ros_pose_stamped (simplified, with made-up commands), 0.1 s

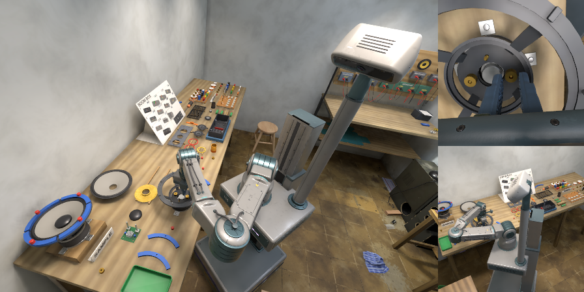R 326 -168 83, -1 0 -100, -60 80 0, 20. Base. Camera 630 359 848, -52 -60 -62, -80 59 10
pose: {position: {x: 0.3263, y: -0.1681, z: 0.0833}, orientation: {x: 0.317, y: -0.948, z: 0.000, w: 0.006}}
gripper: {position: 0.0197}
base: {forward: 0.0000, left: 0.0000, turn_left: 0.000}

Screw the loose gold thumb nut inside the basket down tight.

pose: {position: {x: 0.3261, y: -0.1681, z: 0.0835}, orientation: {x: 0.566, y: -0.824, z: -0.003, w: 0.004}}
